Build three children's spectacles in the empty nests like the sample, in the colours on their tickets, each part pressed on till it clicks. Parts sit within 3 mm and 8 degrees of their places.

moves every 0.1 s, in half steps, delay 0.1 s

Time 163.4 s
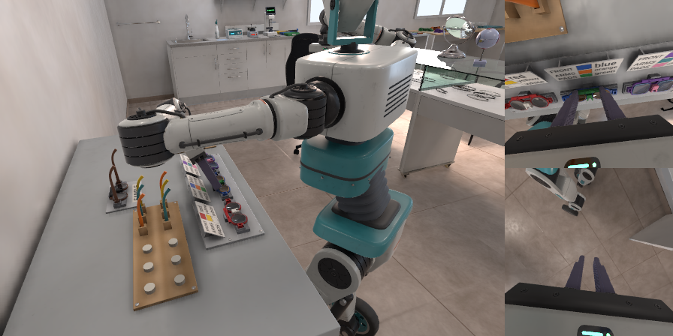C529 R568581562500600500408500540023e638541561 L464626457535593513466500594051e449552374

L504524502
L504522502
L502508501
L500496500
L500494500
L500494500
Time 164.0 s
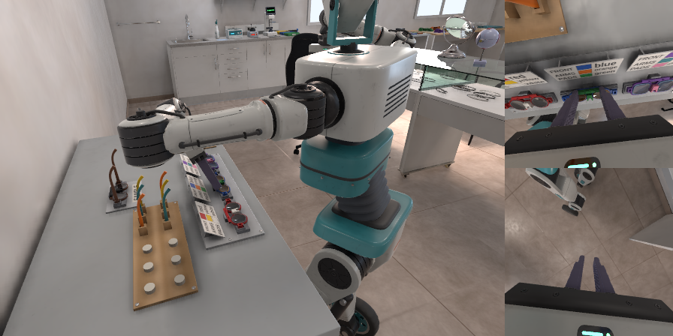C529 R568582562500600500408501540023e638541561 L464625457535593513466500594051e449552374

hold
hold
L500504500
L500506500500500500510
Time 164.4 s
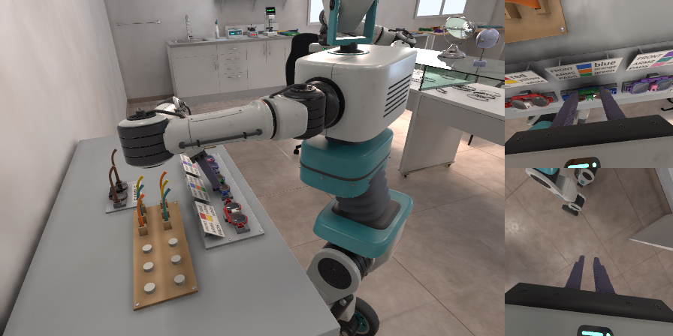C529 R568581562500600500408501540023e638541561 L464625457535593513467499594051e449552374

L500504500500500500509
hold
hold
hold
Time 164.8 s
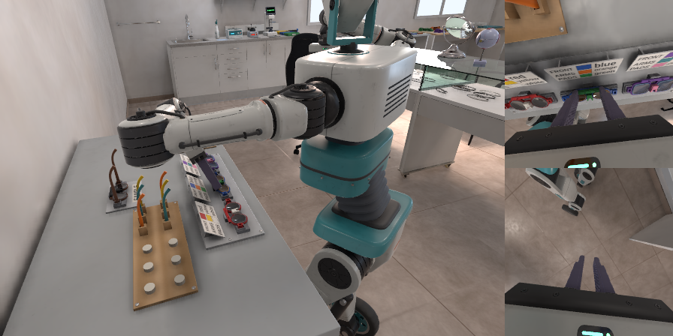C529 R568581562500600500408501540023e638541561 L464625457535593513467499594058e449552374

hold
L500498500
L502480496
L501464492e501484492
L503464482e510482482
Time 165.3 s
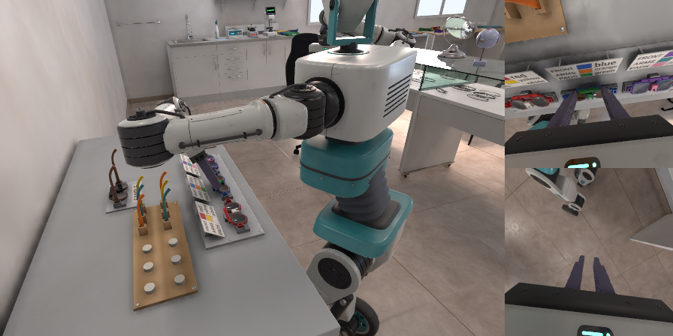C529 R568581562500600500408501540023e638541561 L464624457535593513467499594060e449551374

L507474464500500500503
L510474437499500502500
L505470413498498504500
L496468403497494503500
